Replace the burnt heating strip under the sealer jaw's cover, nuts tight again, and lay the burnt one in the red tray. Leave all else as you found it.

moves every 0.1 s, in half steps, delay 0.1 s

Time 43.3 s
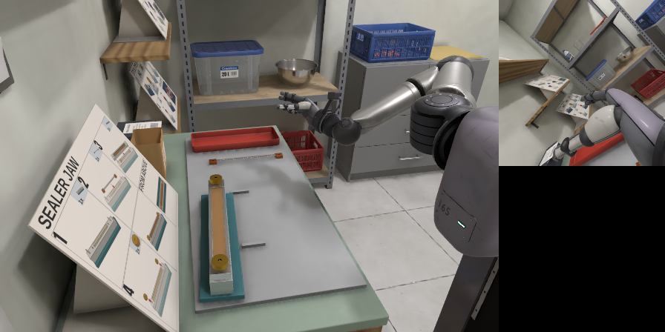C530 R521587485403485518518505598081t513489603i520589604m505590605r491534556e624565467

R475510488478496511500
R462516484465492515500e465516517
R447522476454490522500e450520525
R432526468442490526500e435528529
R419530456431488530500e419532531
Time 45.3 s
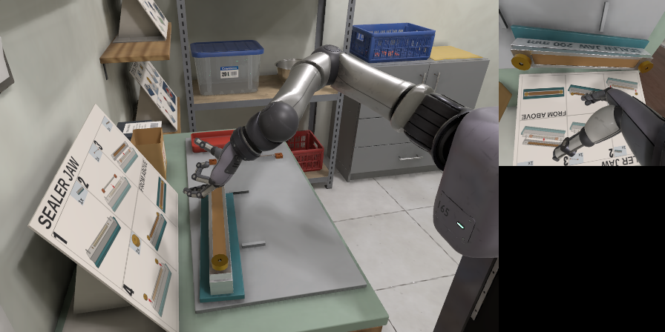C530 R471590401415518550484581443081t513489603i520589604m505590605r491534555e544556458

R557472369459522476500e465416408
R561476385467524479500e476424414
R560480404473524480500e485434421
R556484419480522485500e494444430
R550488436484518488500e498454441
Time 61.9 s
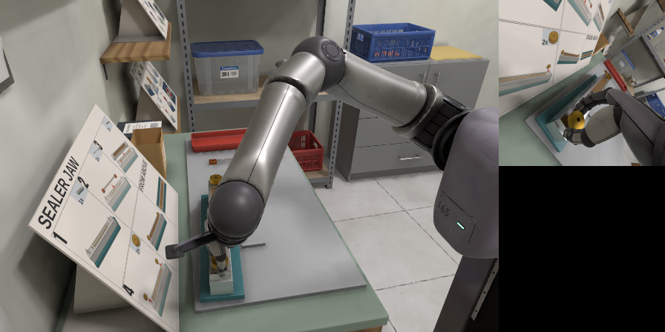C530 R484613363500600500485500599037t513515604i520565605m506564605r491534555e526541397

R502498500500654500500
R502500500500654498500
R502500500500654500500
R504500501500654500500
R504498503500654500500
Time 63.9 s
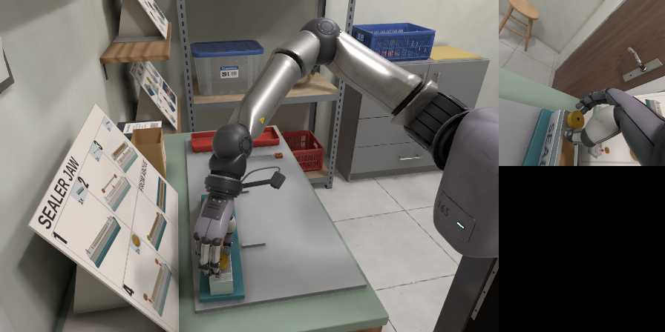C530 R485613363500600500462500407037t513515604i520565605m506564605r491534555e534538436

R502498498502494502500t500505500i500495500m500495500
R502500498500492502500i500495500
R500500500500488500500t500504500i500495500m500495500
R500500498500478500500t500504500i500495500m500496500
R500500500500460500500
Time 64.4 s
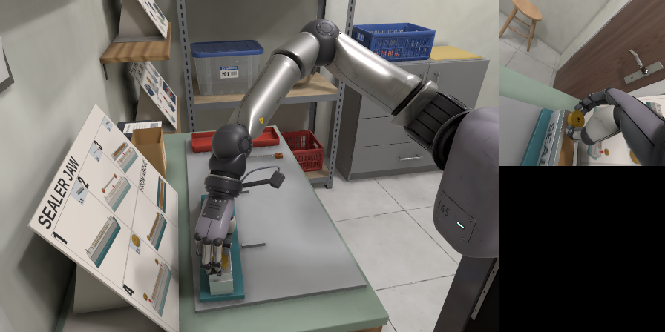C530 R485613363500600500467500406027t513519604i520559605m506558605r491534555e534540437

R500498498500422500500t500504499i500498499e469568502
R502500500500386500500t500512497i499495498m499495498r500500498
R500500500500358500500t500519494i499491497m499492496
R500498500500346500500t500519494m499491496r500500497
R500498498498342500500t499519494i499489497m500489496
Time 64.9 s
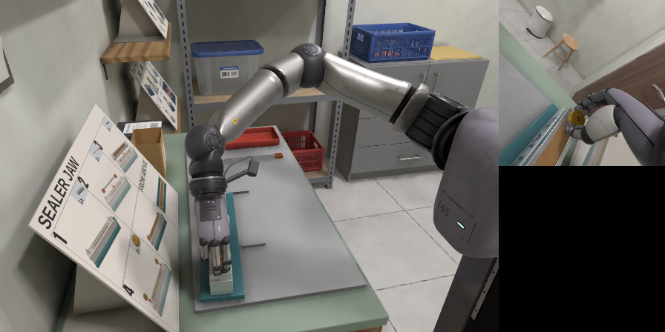C530 R485613363499600501533501406021t515523604i520556605m505557605r491534554e525554431

R500498498498342498500r500500498
R500498498500342498500r500500498
R500498498502344500500r500500498
R501498496502344500500
R501498496502344500500i498491497r500501498
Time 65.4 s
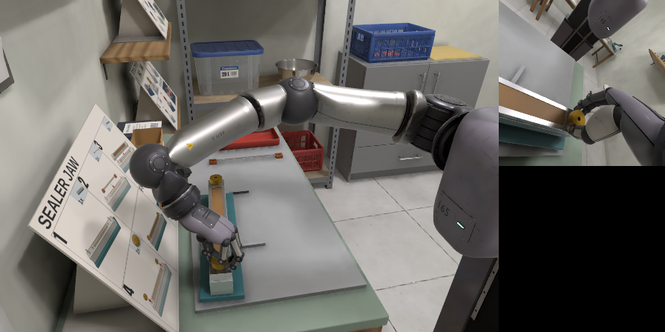C530 R484613363500600499597500477021t514523604i520555605m505557605r491534551e519560409

R501496496502342500500e515470421
R501496494502342502500e525430441
R503496496502342502500t500518494i499491498r500501498e529408464
R502496498504342503500
R502498498504342503500
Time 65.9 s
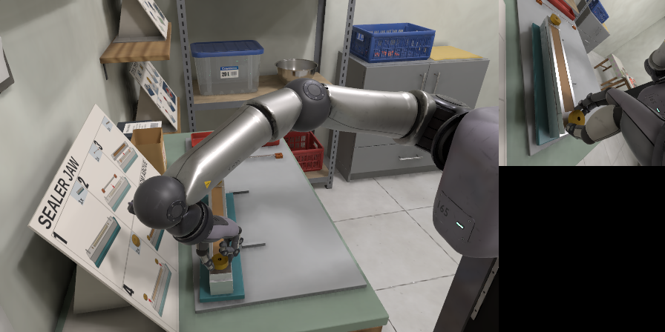C530 R484613363500600498555501584021t514523604i520556605m505557605r491535548e523549393

R502498498502342502500
R502496498502342502500t498517495m500491497r500501499
R502496498500342500500t498516495i499492498
R502496498500342500500t498515495i499493498m500492497
R502498498500342500500t499514496i499494498
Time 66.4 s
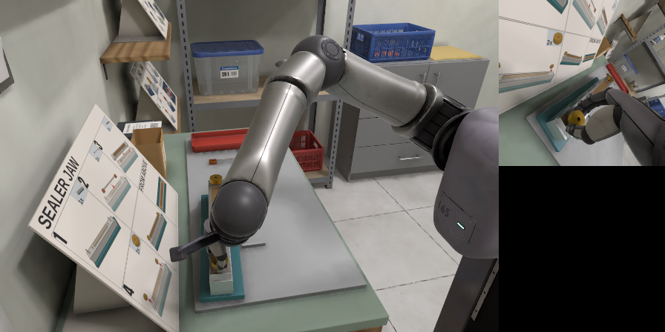C530 R484613362501600500449500586021t513522604i520555605m505557605r491536547e528536405

R504498499500342502500t499512497i499495499m500493498
R504498499500342502500t500513497
R504498499500342500500t500515496
R504498501498350500500
R502496500498392502500t500513497
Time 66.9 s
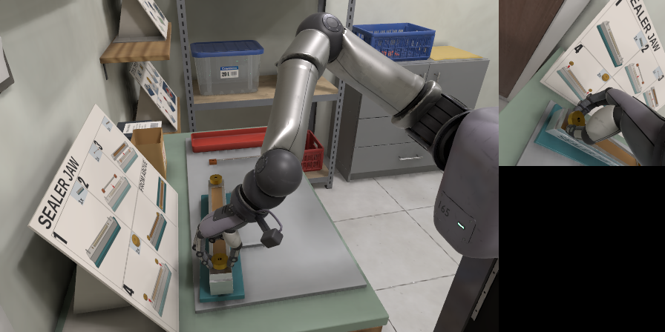C530 R484613362501600501400501503022t513521604i520555605m506556605r491536546e532534424

R502496500497440504500t499512497i500496499m499494498
Rt499511497
Rt499510497m500495498
hold
Ri499497499
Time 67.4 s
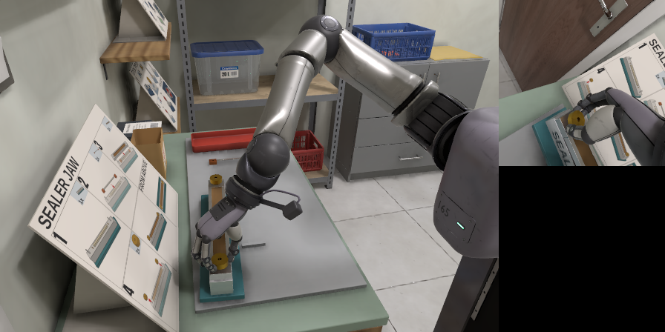C530 R485613362500600501410500456022t513521604i520555605m505557605r491536546e534536434

Rt499505499i499498499m500497499
R500498498500504500500t500500501i500499500m499500500
R500498498500520500500t500499500i500501500m499501500
R500498498500540500500t500498500i500503500m500503500
R502500498500572500500t500497499i500504500m500504500
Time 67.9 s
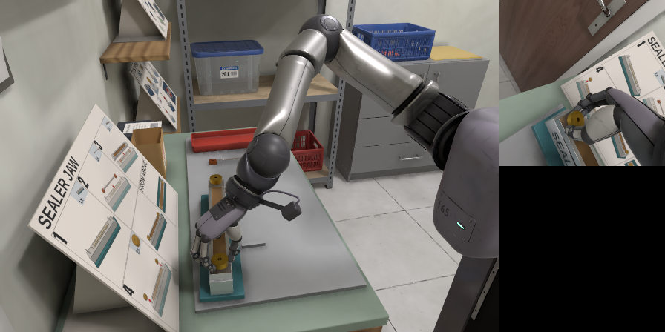C530 R484613362500600500406500465026t513519605i520557605m505558605r491536546e534535433

R500500498500608500500t500494500i500508500m500506500r500499502
R500500498500634500500t500496500r500499504
R500498498502650500500m500503500r500499504
R500498498502654500500r500499505
R502498498502656500500r500499504
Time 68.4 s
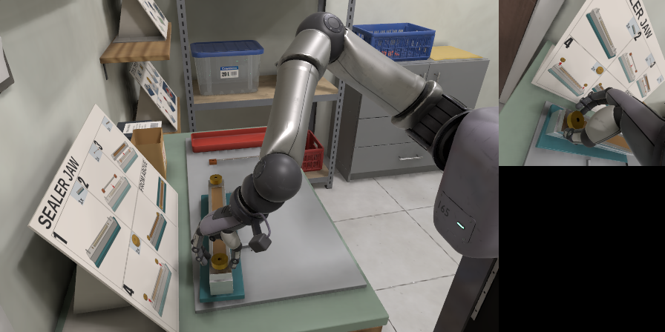C530 R484613363501600500414501551037t513515604i520564605m505564605r491535551e530533413

R504500501502656500500r500499504
R504500499500654500500r500499503
R504500499500654500500
R504498499500654500500r500500501
R504498501502654498500
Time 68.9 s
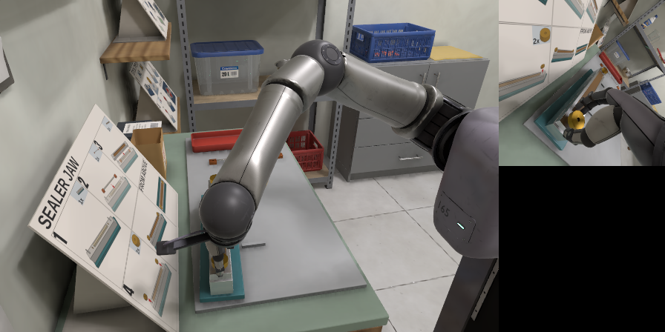C530 R484613363500600499508501600037t513514604i520564605m505564605r492534555e525543395

R504498501500654498500
R502500500500654500500
R502500500500654500500
R502500502500654500500
R504498503500654500500
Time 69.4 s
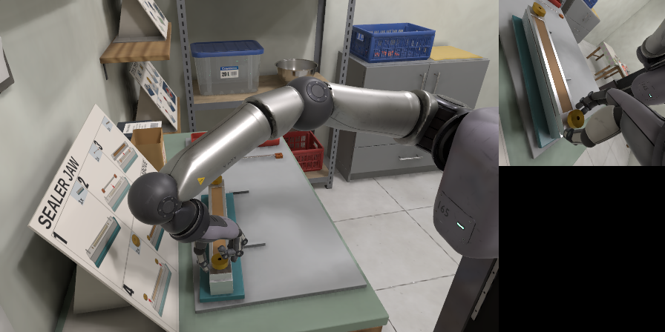C530 R484613363500600499592501538037t513514604i520564605m505564605r491534555e521555394

R504498501500654498500e488510611
R504498501500654498500e494518643
R504496499500654498500
R502494498500656500500e526494657
R503494496500656502500
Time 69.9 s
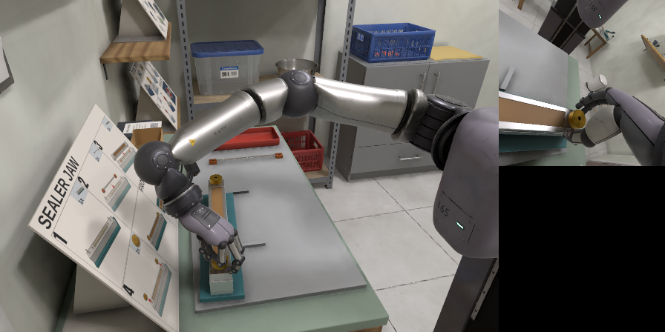C530 R484614363500600501583501444037t513514604i520564605m505564605r491534555e520557414

R505494497498656502500
R505496497498652502500
R505496495496648501500e559406551
R505496493496626501500
R505494495496584501500
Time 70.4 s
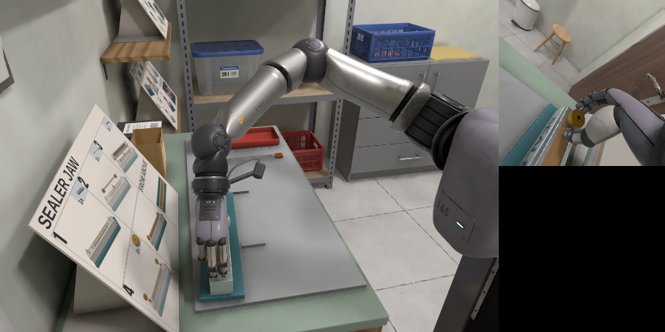C530 R485613363500600501480501402037t513514604i520564605m505564605r491534555e532542437

hold
hold
hold
hold
R502500498502498500500t500502500i500497500m500497500
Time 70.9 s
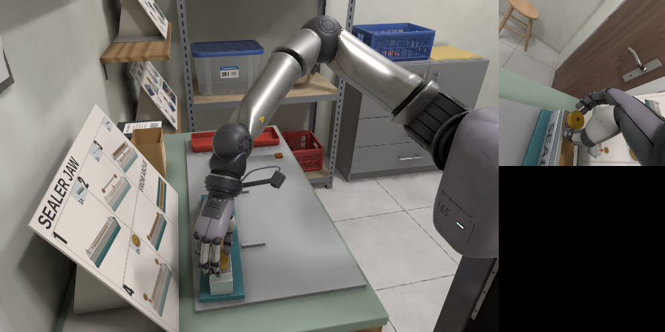C530 R485613363500600500462500407037t513514604i520564605m505564605r491534555e535537435

R502500498502496500500t500505500i500495500m500495500
R500500498500492500500i500495500m500495500
R500500498500488500500t499504500i500495500m500495500
R502500498500476500500t499504500i500495500m500496500
R502498498500460502500t500504500
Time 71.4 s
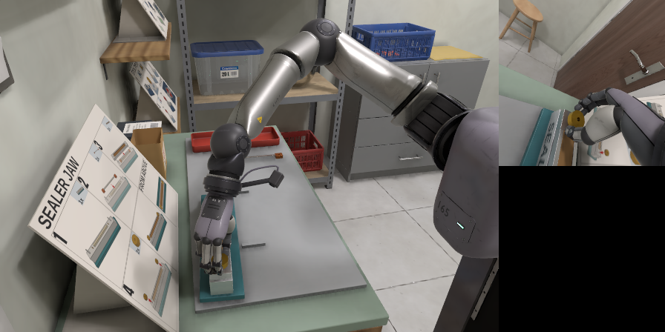C530 R485613363500600500467500406027t513519604i520559605m505558605r491534555e534538436

R502500500502422500500t500503499i500498499m500498499
R500500502502386500500t501511498i499496499m500495498r500500498
R500500500500358500500t500518494i499492497m500491496
R500498500498348500500t500519494i498491497m500490496r500500497
R500498498498344500500t499519494i498489497m500488496
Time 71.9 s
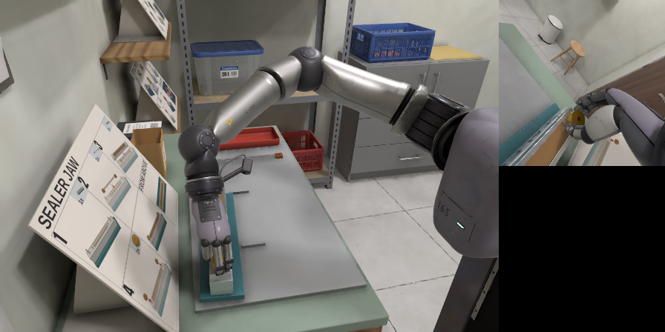C530 R485613363499600501533502406022t514522604i520556605m505557605r491534554e528551435

R500498498498342498500r500500498
R500498498500342498500r500500498
R500498498500342498500r500500498
R501498496502344500500
R501498496502344500500t499517495i499491498m500489496r500500498
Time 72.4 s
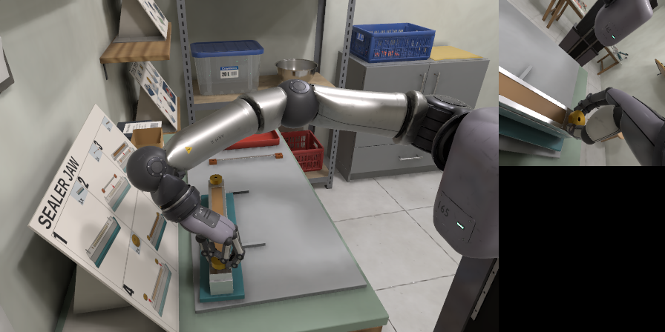C530 R484613363500600499599500488021t514522604i519555605m505557605r492534551e519560409

R501498494502342502500t499516495i499492498m500490496r500501498e515466421
R501496494502342502500t498515496i500493498m500491497e525430439
R501496496502342502500t498513497i500494499m499493498r500501498e529410464
R501498496504342503500t498511497i499495499
R500498498502342502500t497509498i499496499m500494498r500501499
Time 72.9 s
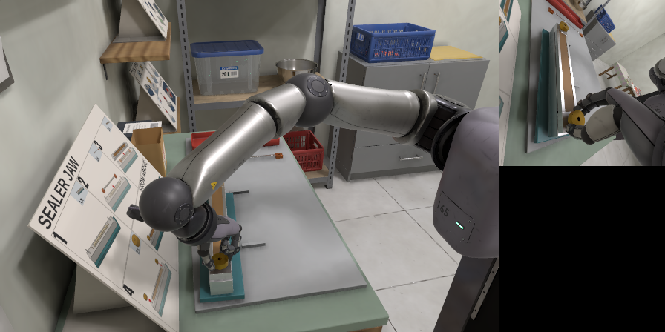C530 R484613363501600498555501584022t514522604i521555605m505557605r491535548e522553393

R502498498502342502500t497507498i499497499m500495498r500501499
R502498498502342502500t497506498
R503498496502342502500
R505498497500340502500t499510498i499496499m500494498
R505496497500340500500t500517496i499494498m500491497
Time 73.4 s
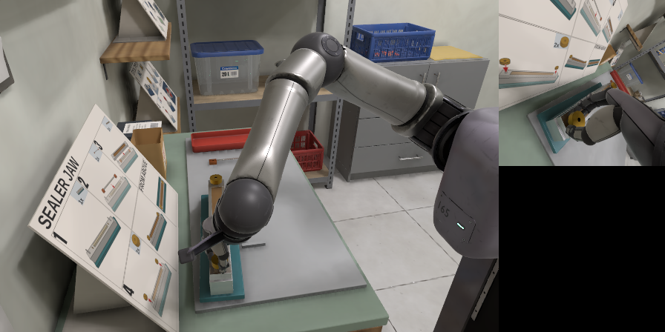C530 R484613362501600500440500580023t512520604i520555605m505556605r491536547e528536405

R504496499500340500500t501521494i499492498m500489496
R504498499500342500500
R506498499498342502500i499492498
R506498501498350502500t500517495i499494498m500491497
R504496501497392504500t500515496i499495498m500492497
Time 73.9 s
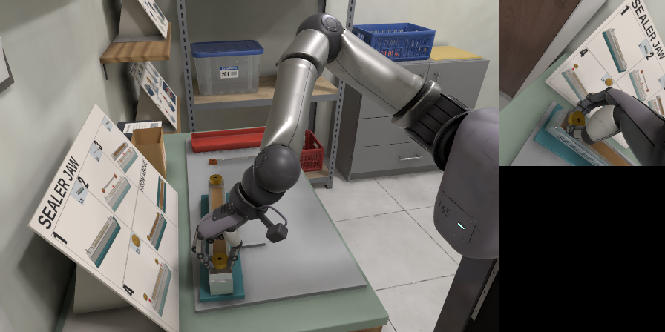C530 R484613362501600501402501481021t513521604i520554605m505556605r491536547e533535429

R502496500499440504500t499512497i499496499m500493498
Rt499510497i499496499m499494498
Rt498510498
R500498500498498500500i499496499
hold
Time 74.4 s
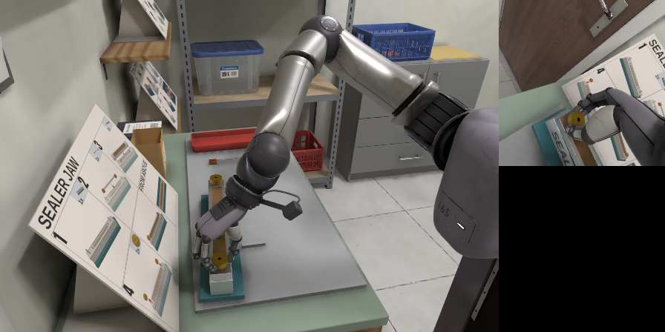C530 R485613362500600501410500456022t513521605i520555605m505556605r491536547e534536434

Rt499511497m500493498
Rt498511497
R500498500500502500500t499505499i500498500m500497499
R502498500500506500500t500500501i500499500m500500499
R502498500500520500500t500498500i500501500m500502500
R502498500500540500500t500497500i500503500m500503500
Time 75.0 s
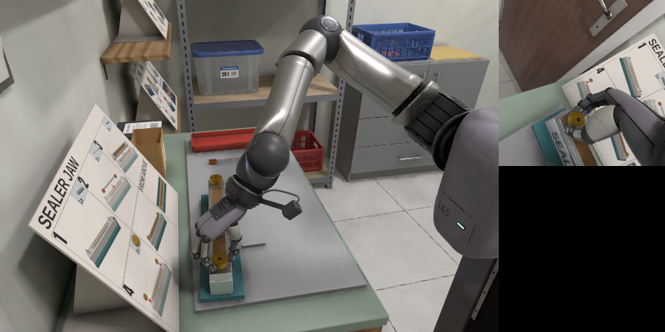C530 R485613362500600500409500459025t513519605i520556606m505557605r491536547e534536434

R500500498500572500500t500496499i500504499m500504500
R500500498500608500500t500494500i500508500m500506500r500499502
R501498496500634500500t500496500r500499504
R500498498500648500500t499498500r500499504
R500498498502652500500i500501500r500499505
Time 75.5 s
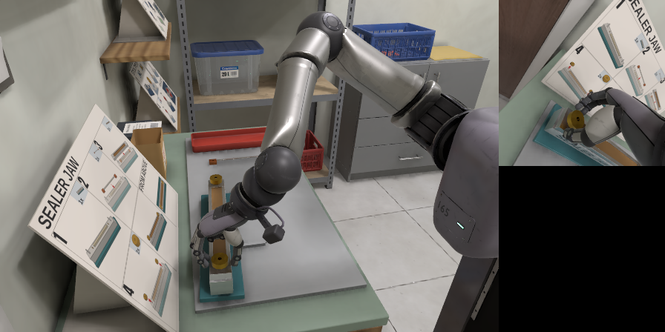C530 R484613363501600500402501520037t513514605i520564605m505563606r492535549e532533423

R502498500502654500500r500499504
R502500498502654500500r500499504
R504500499502654500500
R504500499502654500500
R504498499500654500500m501500500
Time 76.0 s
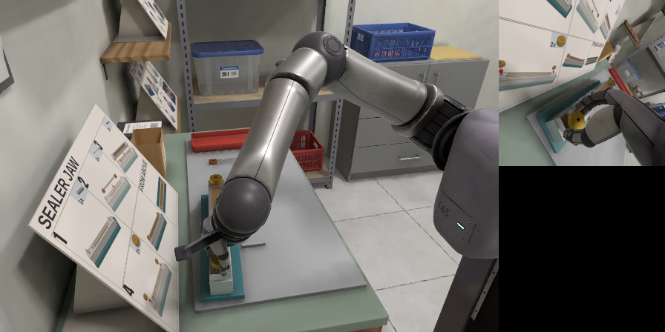C530 R484613363501600499485501599037t512514605i520564605m505564606r492534555e526540397

R504498501500654500500
R502498500500652500500
R502500500500652500500
R502498500500652500500
R504498501500654500500
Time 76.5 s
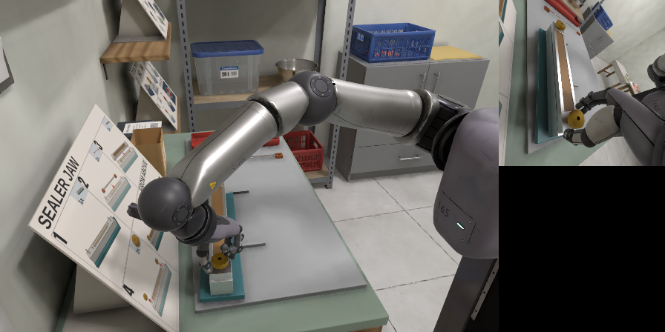C530 R484613363500600499581501559037t512514605i520564605m506564606r492534555e522554392

R504498503500654498500
R504500501500654498500e487512607
R504500501500654498500e492516638
R504498499500654500500e506514658
R502494498500654500500
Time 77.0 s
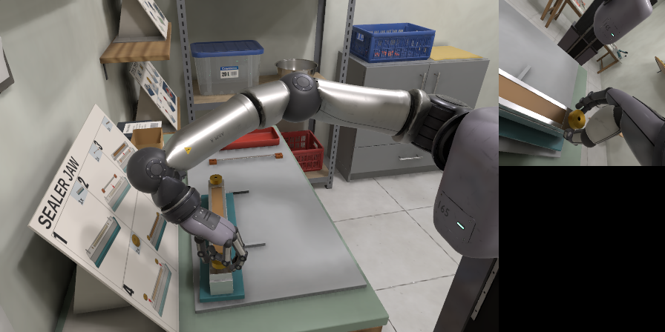C530 R485614363500600501589501455037t512514605i520564605m506564606r492534555e520557414

R502494498498654502500
R503494496498654502500
R505494497496628501500
R507494495496580501500
hold
